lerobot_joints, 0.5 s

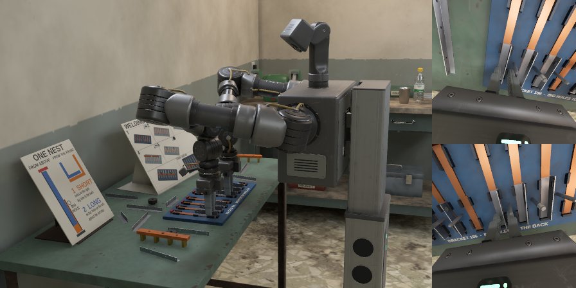R joints 101 2 -108 120 -69 1 23, 377 -35 31, 0 0 -100, 6 -100 0, 16. L joints 104 21 -115 136 -66 -5 24, 365 164 32, 0 0 -100, 6 -100 0, 16. Torso joints 702. Base. Camera -287 1607 655, 38 -89 -24, -92 -39 -3
{"right_j1.pos": 100.8, "right_j2.pos": 2.2, "right_j3.pos": -108.0, "right_j4.pos": 120.1, "right_j5.pos": -69.3, "right_j6.pos": 0.6, "right_j7.pos": 23.0, "right_grip.pos": 15, "left_j1.pos": 104.0, "left_j2.pos": 20.9, "left_j3.pos": -115.3, "left_j4.pos": 135.9, "left_j5.pos": -66.4, "left_j6.pos": -4.8, "left_j7.pos": 24.2, "left_grip.pos": 15, "t1.pos": 701.6, "forward.pos": 0.0, "left.pos": 0.0, "turn_left.pos": 0.0}

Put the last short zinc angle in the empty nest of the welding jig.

{"right_j1.pos": 104.0, "right_j2.pos": 2.9, "right_j3.pos": -105.3, "right_j4.pos": 121.7, "right_j5.pos": -70.2, "right_j6.pos": 4.3, "right_j7.pos": 24.3, "right_grip.pos": 15, "left_j1.pos": 107.8, "left_j2.pos": 21.4, "left_j3.pos": -113.0, "left_j4.pos": 137.7, "left_j5.pos": -66.8, "left_j6.pos": -0.5, "left_j7.pos": 25.9, "left_grip.pos": 15, "t1.pos": 701.8, "forward.pos": 0.0, "left.pos": 0.0, "turn_left.pos": 0.0}
